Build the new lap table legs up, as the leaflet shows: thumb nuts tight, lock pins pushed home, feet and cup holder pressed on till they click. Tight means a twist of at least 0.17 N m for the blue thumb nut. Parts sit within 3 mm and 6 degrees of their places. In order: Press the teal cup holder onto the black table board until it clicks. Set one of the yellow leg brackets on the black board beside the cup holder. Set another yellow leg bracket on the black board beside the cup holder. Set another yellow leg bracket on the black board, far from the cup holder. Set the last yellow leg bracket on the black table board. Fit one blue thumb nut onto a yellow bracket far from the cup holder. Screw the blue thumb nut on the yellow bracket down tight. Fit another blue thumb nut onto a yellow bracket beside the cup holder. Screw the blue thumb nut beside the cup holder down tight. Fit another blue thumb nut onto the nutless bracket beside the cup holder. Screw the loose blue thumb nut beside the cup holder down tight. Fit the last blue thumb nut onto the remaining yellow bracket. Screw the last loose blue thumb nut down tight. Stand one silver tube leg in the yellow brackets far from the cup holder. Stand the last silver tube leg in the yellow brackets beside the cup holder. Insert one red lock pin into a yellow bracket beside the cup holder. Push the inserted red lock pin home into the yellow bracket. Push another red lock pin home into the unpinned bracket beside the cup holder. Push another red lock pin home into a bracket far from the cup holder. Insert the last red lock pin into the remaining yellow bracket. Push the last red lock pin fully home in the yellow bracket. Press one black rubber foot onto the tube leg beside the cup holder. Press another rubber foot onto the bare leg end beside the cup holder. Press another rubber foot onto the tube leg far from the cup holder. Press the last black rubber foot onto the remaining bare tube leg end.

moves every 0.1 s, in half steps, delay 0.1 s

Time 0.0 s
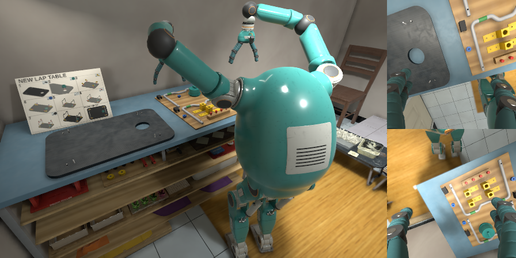C533 R568571539501600500402501481126t500425646i512574647m488574647e641530542 L469586507500600500598500519126t500575645i512426647m488426647e473531433

hold
R501490497e492514511 L501490497e491504496
R502472495503500501500e481530521 L500472496503500501500e476506492
R502456495504500500500e476526514 L501458497504500500500e464502491
R501456497e477516503 L501458497e460502500
R500474504e479518497 L500474500e459512512
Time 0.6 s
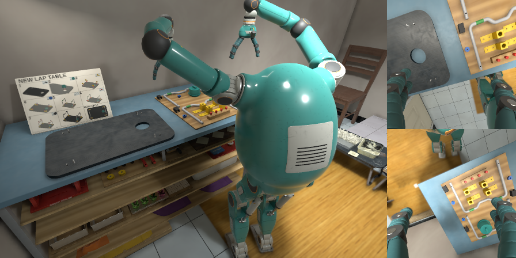C533 R568562537500600503402501481126t500425646i512574647m488574647e636534545 L469577506500600503598500519126t500575645i512426647m488426647e467531431

R499500512495500498500e487522502 L498498505496500500500
R498510510e496516504 L499508507
L500506504497500499500
hold
L501496497
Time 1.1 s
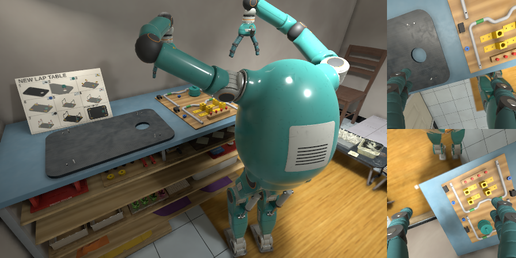C533 R568563539501600500402501481126t500425646i512574647m488574647e635538545 L469577507500600500598500519126t500575645i512426647m488426647e463534434

hold
B506501502
B520502507
B534503513
B541504515
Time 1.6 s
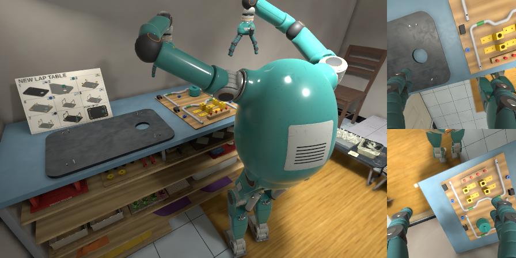C533 R564562544501600501402501478126t500425646i512574647m488574647e630537553 L466577511499600501598500521126t500575645i512426647m488426647e461534439

R496504511 B537503513
B522502508
hold
hold
hold
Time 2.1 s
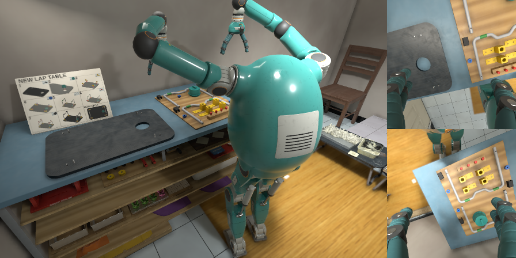C533 R558562555501600501403501476126t500425646i512574647m488574647e624537564 L461577518500600501597500524126t500575645i512426647m488426647e458534446

hold
hold
hold
hold
hold
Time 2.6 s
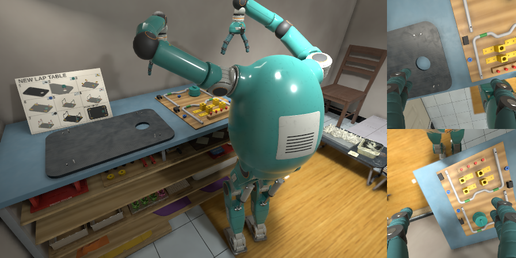C533 R558563555501600501403501476126t500425646i512574647m488574647e625537564 L461577518500600500597500523126t500575645i512426647m488426647e458534445

hold
hold
Rt500508500i500492500m500492500 L510510520t500492500i500509500m500509500
Rt500512500i500488500m500488500 L520522539t500488500i500512500m500512500
Rt500511500i500489500m500489500 L523534556499498498500t500489500i500511500m500511500e439630597
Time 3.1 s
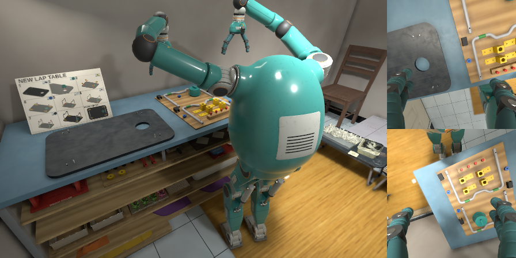C533 R558563555501600501403501476118t500432646i512567647m488567647e625537564 L464579522499600500597500523118t500569646i512433647m488433647e452544452

Rt500509499i500490499m500490499 L528538569499496498500t500495501i500501500m500501500e461604606
Rt500507500i500489500m500489500 L537538580t500502500i500502500m500502500e489556604
Rt500506500i500489500m500489500 L544546590499498503500t500500499i500503500m500503500e502528593
Rt500506500i500488500m500488500 L546548598501496502500t500499499e510512589
Rt500507500i500489500m500489500 L547554599t500496500e518504589
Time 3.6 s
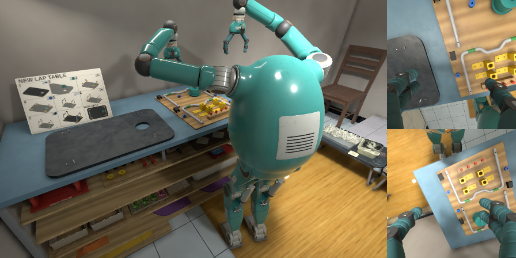C533 R558562555501600501403501476091t500443646i512551647m488551647e625537564 L473591545499600500596501526107t500564646i512440647m488440647e449560480

Rt500507500i500496500m500496500 L546556602500496500500t500487502i500509501m500509501e525506590
Rt500508500i500496500m500496500 L544556601t500498500i500500499m500500499e530520592
Rt500508500 L544554601503496501500t500493501i500506501m500506501
Rt500504500i500493499m500493499 L545560600t500505498i500496499m500496499
Rt500499500i500498500m500498500 L545556600502496499500t500503499
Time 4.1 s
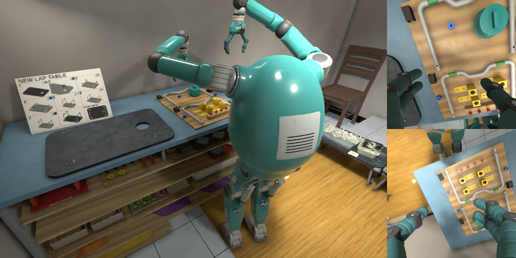C533 R558563555501600501403501476072t500454646i512543647m488543647e625537564 L486606573499600499596501529095t500557647i512444647m488444647e459566506

Rt500502500 L546556602502496499500
Rt500509499i500494500m500494500 L544558601503496501500
Rt500520497i500486498m500486498 L543560599503496501500t500501500
Rt500502500i500499500m500499500 L539560592i500499500m500499500
Rt500495500i500506500m500506500 L531554572502498499500
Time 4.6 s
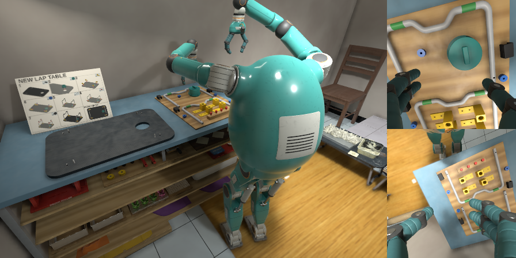C533 R558563555501600501403501476050t500466644i512533646m488533646e625537564 L499621600499600499595501532103t500561645i512441646m488441646e480573529

Rt500490501i500510501m500510501 L519544547
L506526521
hold
L497504499
hold
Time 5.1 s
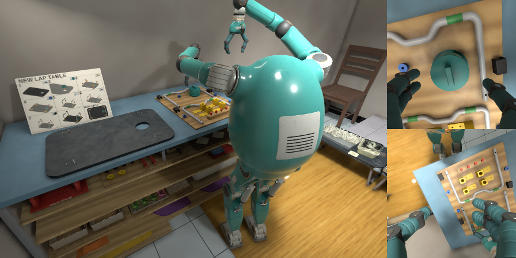C533 R558563555501600501403501476069t500456645i512543647m488543647e625537564 L501626606499600500594501533104t500561645i512440646m488440646e487575533

hold
hold
L497512499t500494500i500506500m500505500
L496524500503500501500
L496532500m500506500
L497534499i500506500m500506500
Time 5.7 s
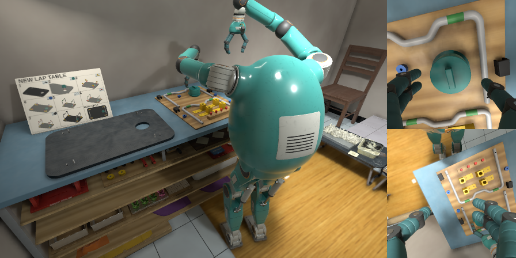C533 R558563555501600500403501476069t500456645i512543647m488543647e625537564 L501629606499600501594501533097t500557645i512444646m488443646e487576533

L499528498t500499500i500506500m500506500
L500518500t500499500m500506500
L500510500t500497500i500506500m500506500
Lt500496500i500506500m500506500
Lt500496500i500506500m500506500
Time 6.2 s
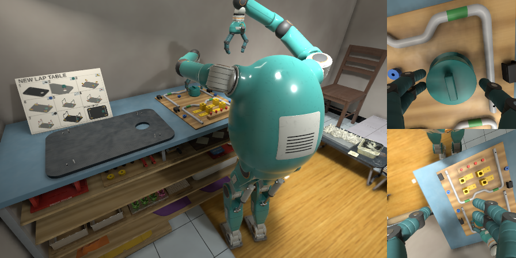C533 R558563555501600500403501476069t500456645i512543647m488543647e625537564 L501635606499600501594501533086t500555645i512451646m488451646e486579532

Lt500496500i500506500m500506500
Lt500496500i500505500m500505500
Lt500496500i500505500m500505500
Lt500499500i500505500m500505500
Lt500494500
Lt500479499i500514499m500514499
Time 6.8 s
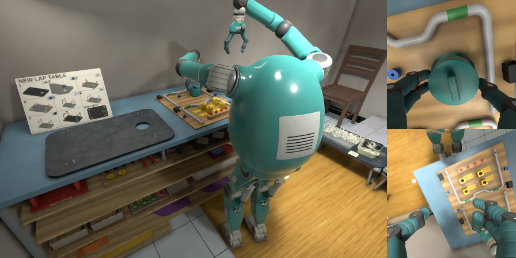C533 R558563555501600500403501476069t500456645i512543647m488543647e625537564 L501636606499600501594500533074t500550645i512459646m488459646e486579532

Lt500466494i500523496m500523496
L500496500t500463493i500526495m500527495
L500480500t500463492i500529494m500529494
L496462496500498500500
L481454471500492500500
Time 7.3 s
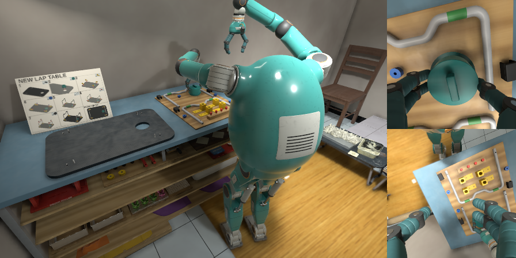C533 R558563555501600500403501476069t500456645i512543647m488543647e625537564 L500631606499600501594501533070t500547645i512460646m488459646e486577532

L464456446500484500500
L447462426499474498500
L439466412499468498500
L438470406499464498500
L437474404498462501500
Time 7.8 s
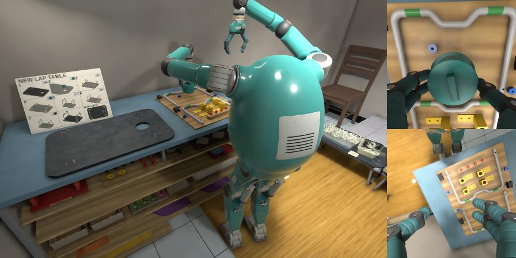C533 R558563555501600500403501476069t500456645i512543647m488543647e625537564 L487621586499600502583500555070t500547645i512460646m488460646e465573514

L434480403498458501500
L434486403499456498500
L434492403499454498500
L434494403497452499500
L436496402497452499500
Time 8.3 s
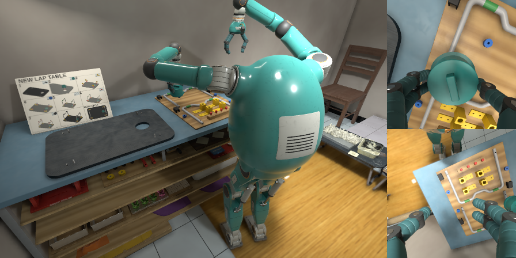C533 R558563555501600500403501476069t500456645i512543647m488543647e625537564 L468618559498600501553500585070t500547645i512460646m488459646e450567487

L436498402500454500500
L434502403500454500500
L434504403497454499500
L435508405497456499500
L434510403500458500500
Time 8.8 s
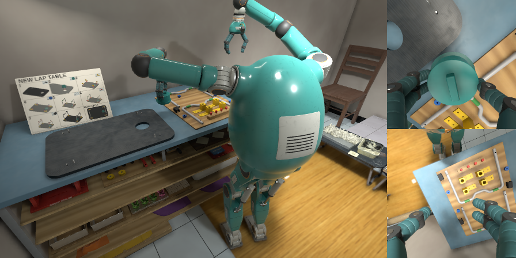C533 R558563555501600500403501476069t500456645i512543647m488543647e625537564 L451619533499600500512500599070t500547645i512460646m488459646e449553459

L436514402500460500500
L437520404498462501500
L438526406498466501500
L441528413500470500500e524466463
L455528431500480500500
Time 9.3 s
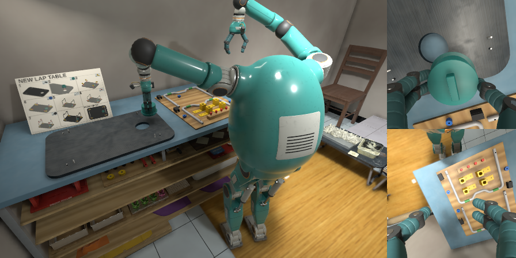C533 R558563555501600500403501476069t500456645i512543647m488543647e625537564 L433625507499600499477500597070t500547645i512460646m488459646e457538443

L471526454499488503500
L485518478
hold
hold
hold
L497512486501500497500
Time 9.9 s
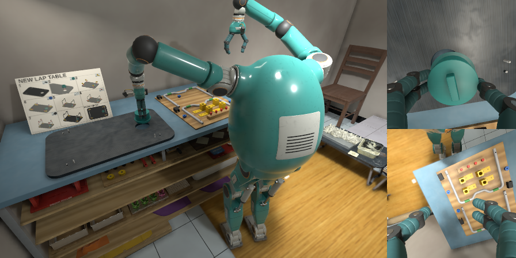C533 R558563555501600500403501476069t500456645i512543647m488543647e625537564 L429629501498600499472500596070t500547645i512460646m488460646e458537442

L495526471
L495526476
L497520490
L499516498
L499516498
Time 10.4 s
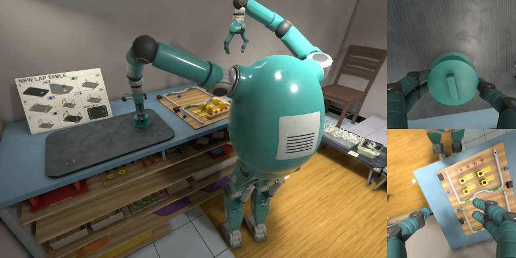C533 R558563555501600501403501476069t500456645i512543647m488543647e625537564 L428634497499600500472500596070t500547645i512460646m488460646e458537441

L500518500
L502522499
L502528499
L502532499499500498500
L500530500
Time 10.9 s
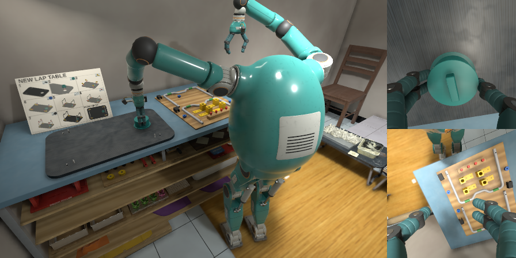C533 R559563555501600501403501476069t500456645i512543647m488543647e625537564 L428638497499600500472500596069t500546645i512460646m488459646e456539443

L502522499
hold
hold
L502514499
L502504499
L502498499
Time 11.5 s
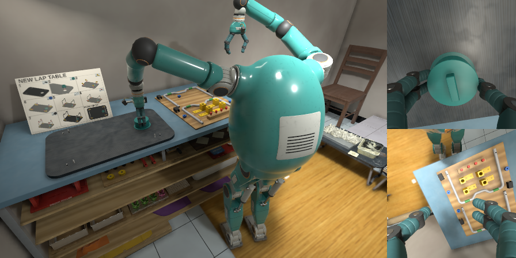C533 R558563555501600500403501476069t500456645i512543647m488543647e625538564 L428638497499600499472501596069t500546645i512460646m488459646e457539443

L502492499
L502490499
hold
hold
hold
Lt500472495i500522496m500522496
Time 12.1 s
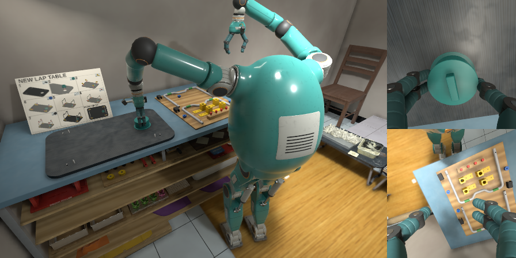C533 R558562555501600501403501476069t500456645i512543647m488543647e625537564 L428638497500600499472501596070t500546645i512460647m488459647e457538443

L500490500t500490499i500508499m500508499
L500488500t500501500i500499500m500499500
Lt500502500i500498500m500498500
L501490502t500503500i500497500m500497500
L503494501t500504500i500496500m500497500
L500488500t500512500i500486500m500486500
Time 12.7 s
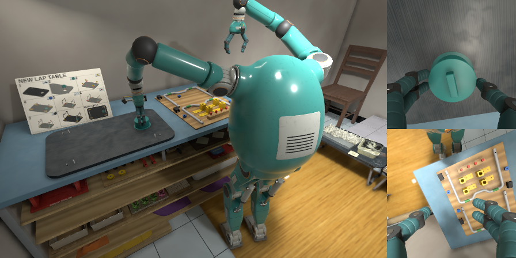C533 R558563555501600501403501476069t500456645i512543647m488543647e625537564 L428636497499600500472500596077t500550645i512456647m488455647e457537442

L500478500t500508500m500488500
L500472500t500505500i500491500
L502472499
L502482499
L500494500
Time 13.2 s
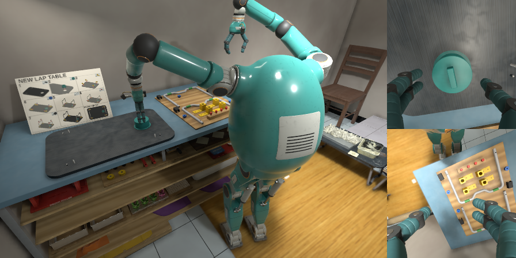C533 R558563555501600500403501476069t500456645i512543647m488543647e625537564 L428630497500600500472500596096t500557645i512444647m488444647e459535441

hold
hold
R512474501e510476493
R523446502e522450482
R535420503e538426468
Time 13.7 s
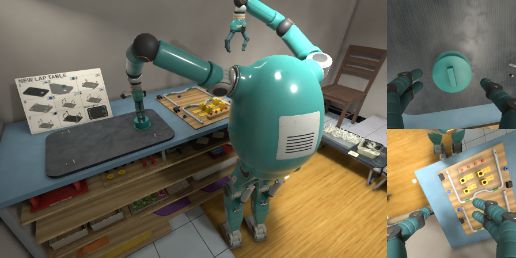C533 R560557555501600501403501476069t500456645i512543647m488543647e627532562 L428630497500600499472500596096t500557645i512444647m488444647e459535440

R544402503e546408453
R551396504e548404443
R558400505e549408433 Le500500500
R570406506506498499500e557410422
R582424508515498495500e564426421
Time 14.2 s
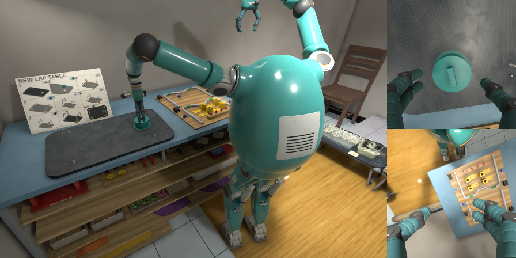C533 R575530557501600502403502476069t500456645i512543647m488543647e641507546 L428630497500600499472501596096t500557645i512444647m488444647e459535440

R596454508531500491500e580450436
R606490510543502488500e596480459
R607522509552502483500e606500470
R602550507556500481500e603512473
R588568506554500482500
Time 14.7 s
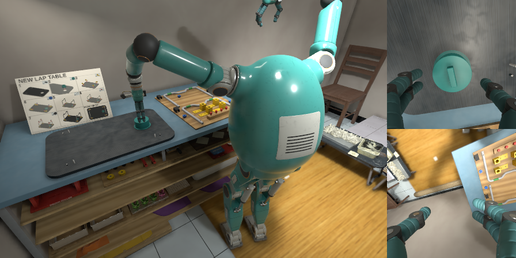C533 R601528560512592537404520480069t500456645i512543647m488543647e661501534 L428630497500600499472500596096t500557645i512444647m488444647e459535440

R578572504548500485500
R560562504534500488500
R539546503519502493500
R519524502509502496500
R504508500502500499500
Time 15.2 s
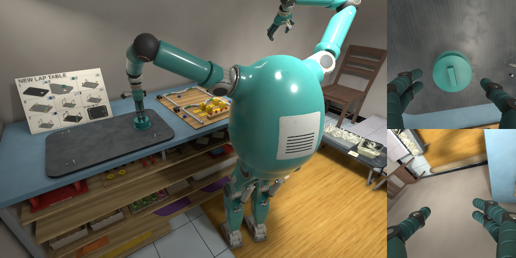C533 R618543562521573565407536490069t500456645i512543647m488543647e680508531 L428630497500600499472500596096t500557645i512444647m488444647e459535440

hold
hold
L523492511t500494500i500503500m500504500
L550486524500498500500t500486500i500511500m500512500
L578488535500496500500t500487500
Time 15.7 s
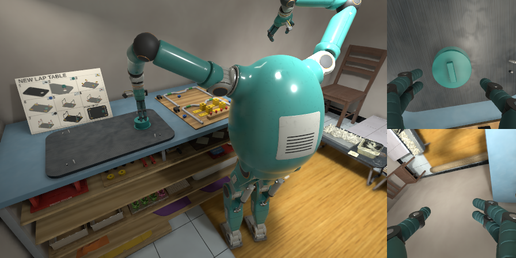C533 R618543561521573565407536489069t500456645i512543647m488543647e681508531 L433628499499600499471500596088t500552645i512447647m488447647e460534440

L598494545502494499500i500511500m500512500e496506504
L607496549501492497500i500511500m500512500
L608498551499492498500t500498500i500511500m500512500
L607502549499492498500t500496500i500510500m500505500
L608502551502490499500t500493500i500505500m500505500
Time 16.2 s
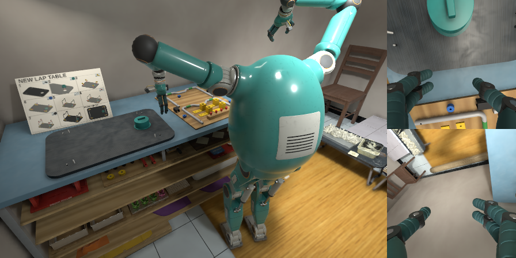C533 R618543561521573565407536489069t500456645i512543647m488543647e680508531 L462627512500600499465501594062t500543645i512464647m488464647e456539445

L610500550502490499500t500497500i500503499
L609500549499490498500t500486498i500510498m500513498
L607500549499490498500t500495500i500501500m500502500
L610500550501488497500t500488498i500509498m500509498e478592605
Re501498497 L609500549501488497500t500502501i500496501m500495501e493582617
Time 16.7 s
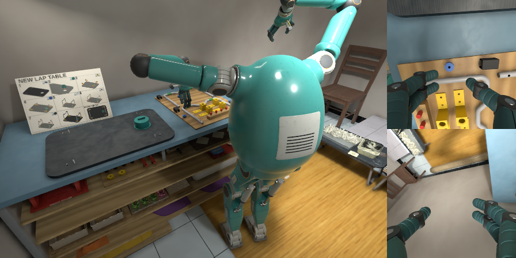C533 R618543561521573565407536489069t500456645i512543647m488543647e680508531 L491627525500600500456500590044t500532645i512470646m488471646e447560466

L609500549500490500500e510578629
L608496551500490500500i500495501e528566633
L610506546497490499500e543560635
L609502549500492500500
L609500549502492499500
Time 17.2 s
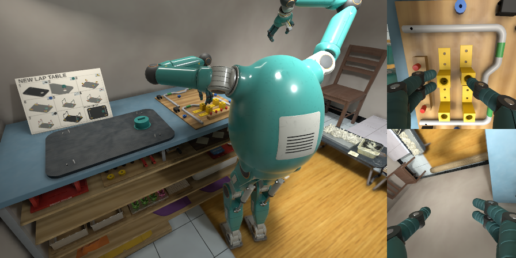C533 R618543562521573565407536489069t500456645i512543647m488543647e680508531 L521627538499600500449500586050t500534646i512467647m488467647e457578502

L607504545499492498500
L603506545500494500500
L578512535502496499500
L552516523
L526512512
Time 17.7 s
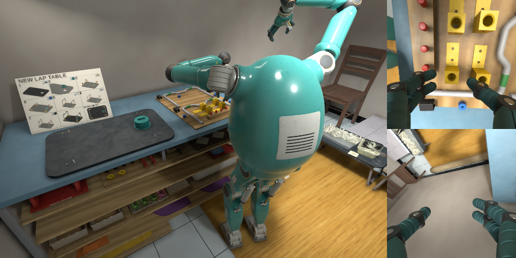C533 R618543562521573565407536489069t500456645i512543647m488543647e680508531 L545630549500600500444500583050t500534646i512467647m488467647e475584524

L508504503
hold
hold
L496514500498498501500t500496500i500504500m500505500
L491528500t500495500i500505500
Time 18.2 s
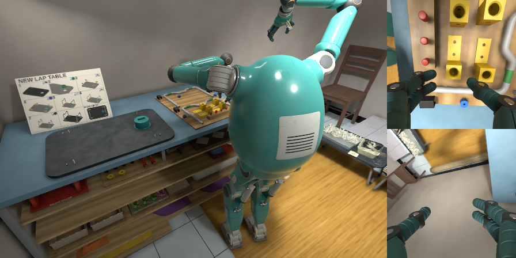C533 R618543561521573565407536489069t500456645i512543647m488543647e681508531 L545631549500600500444500583049t500534646i512468647m488468647e476585524

L491536500501500502500t500495500m500506500
L495536498t500495500i500505500m500506500
L499530498500500500500t500495500i500505500m500506500
L500520500t500495500i500505500m500506500
L500512500t500495500i500505500m500506500
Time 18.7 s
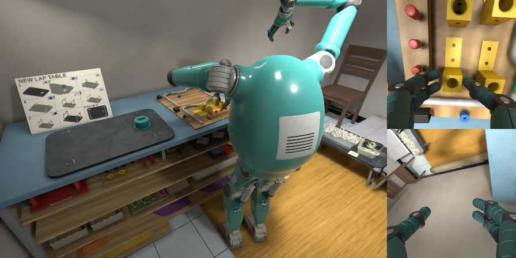C533 R618543561521573565407536489069t500456645i512543647m488543647e681508531 L544640549499600500444500583033t500526646i512475647m488476647e475589522

Lt500495500i500505500m500506500
Lt500495500i500505500m500506500
Lt500500499i500505500m500501500
Lt500498499i500501500m500502499
Lt500486495i500509497m500511496
Lt500473489i500517493m500520492
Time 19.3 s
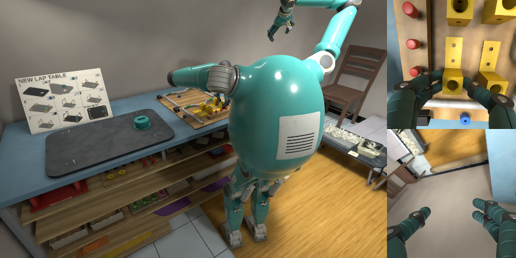C533 R618543561521573565407536489069t500456645i512543647m488543647e681508531 L544640549499600500444500583027t500524646i512480647m488480647e475590522

Lt500466483i500524489m500526488
L500496500t500468484
L500478500i500524489m500527488
L500456500
L498434501e500454509
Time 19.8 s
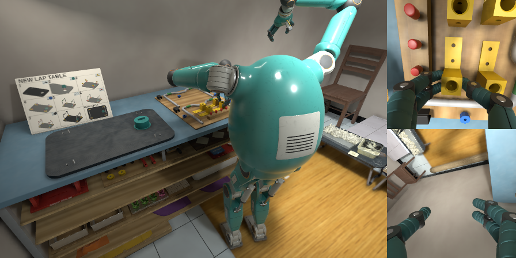C533 R618543561521573565407536489069t500456645i512543647m488543647e681508531 L544637549499600500444499583023t500521645i512480646m488481647e475587523

L497416504e496422511
L487402504498502501500e493414504
L470404506494502501500e485418492
L437422513492504502500e470428470
L408450517489506501500e457454454
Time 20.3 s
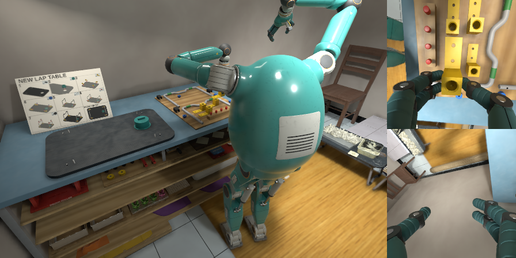C533 R618543561521573565407536489069t500456645i512543647m488543647e681508531 L539613550498600498445501583023t500521645i512480646m488481647e471566521

L391474514489506501500e451478442
L385494510489504501500e453478436
L383500507493504499500e455474433
L382502501494502496500
L383502493496502497500
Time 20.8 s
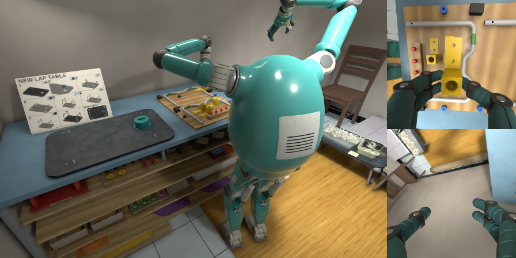C533 R618543562521574564407536489069t500456645i512543647m488543647e681508531 L509608553499599489449509585023t500521645i512480646m488481647e458561504

L384498491499502498500
L386500485
L386502481501500497500
L387502476504500498500
L387500471504500500500
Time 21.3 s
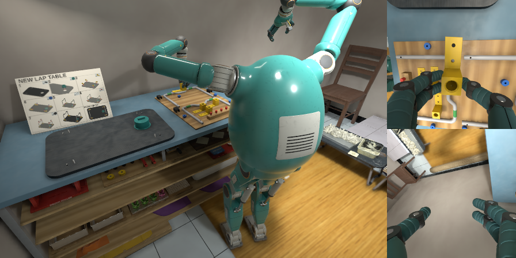C533 R618543561521573565407536489069t500456645i512543647m488543647e681508531 L480608550502599488450512586023t500521645i512480646m488481647e452559488

L387498467505500502500
L389500461507500501500
L394506457508500503500
L395512454509498504500
L402528451509498504500
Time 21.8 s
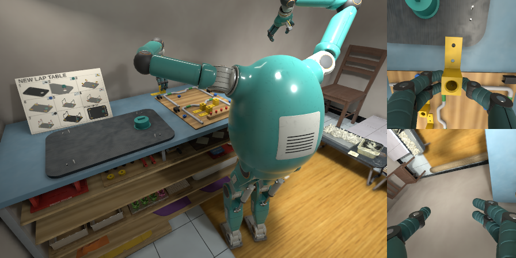C533 R618543561521573565407536489069t500456645i512543647m488543647e681508531 L447609539502600494449506586023t500521645i512480646m488481647e448555467

L412546450507500505500
L437570462505500506500
L462584478
L483578488501500502500
L496558496
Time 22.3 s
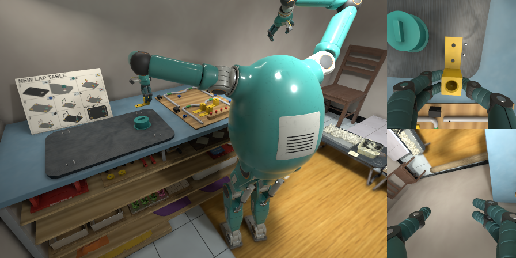C533 R618543561521573565407536489069t500456645i512543647m488543647e681508531 L429626530499600499449500586023t500521645i512480646m488481647e448555460

L502530499
L503510501
hold
hold
L496500509
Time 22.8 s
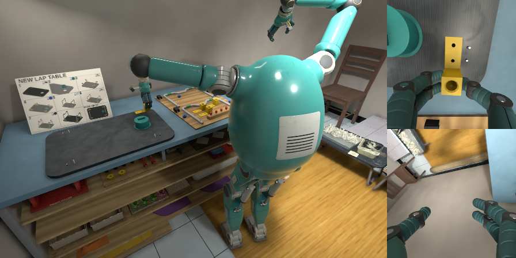C533 R618543561521573565407536489069t500456645i512543647m488543647e681508531 L429632530499600499449500586023t500521645i512480646m488481647e448556460

L491500518
L487502527499502498500
L486502529498502496500
L487502524
L492500515
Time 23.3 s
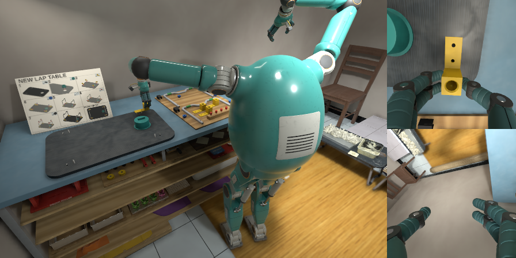C533 R618543561521573565407536489069t500456645i512543647m488543647e681508531 L426632536501600499450502586023t500521645i512480646m488481647e447561467

L496502506
L501506502
L502510499
L500512500
L500514500
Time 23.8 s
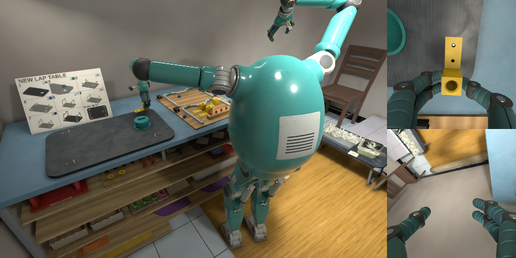C533 R618543561521573565407536489069t500456645i512543647m488543647e681508531 L426634537500600499450501586023t500521645i512480646m488481647e447562468

L500516500
L500520500
L499520498
L499512498
L500504500
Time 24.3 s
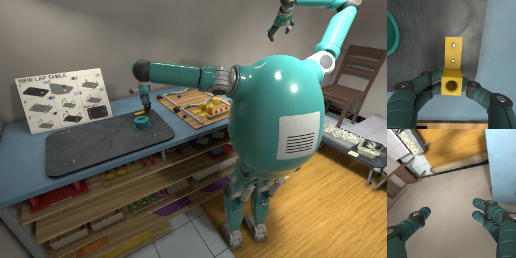C533 R618543561521573565407536489069t500456645i512543647m488543647e681508531 L426639537500600499450501586023t500521645i512480646m488481646e447564469

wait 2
Lt500484494i500513496m500514496
L500500500t500499500i500501500m500501500
Lt500501500i500499500m500499500
L500496500t500502500i500497500m500497500
L500482500t500503500i500496500m500496500
L504466503t500508500i500492500m500491500
L518460505t500511500i500490500m500489500
